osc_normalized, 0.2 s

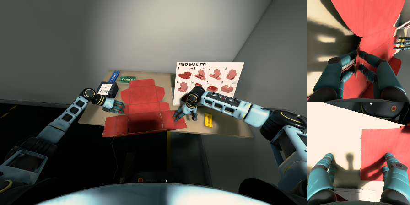R 477 -210 13, 0 2 -100, -14 99 2, 112, tips 19 -66 130, 19 67 131, -19 67 131, -19 -66 130. L 516 214 37, 8 -66 -75, -14 -75 65, 0, tips 19 6 130, 19 -7 131, -19 -7 130, -19 5 130. Base. Head 0 52. Camera 126 1 617, 62 0 -79, 0 -100 0

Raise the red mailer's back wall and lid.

[0.000, 0.000, 0.000, 0.000, 0.000, 0.000, -0.83, 0.000, 0.000, 0.000, 0.000, 0.000, 0.000, 0.000, 0.000, 0.000, 0.000, 0.000, 0.000, -0.047, 0.011, 0.006, -0.071, -0.343, -0.077, 1.00, 0.000, 0.000, 0.000, 0.000, 0.000, 0.000, 0.000, 0.000, 0.000, 0.000, 0.000, 0.000, 0.000, 0.000, 0.000, 0.000, 0.000]
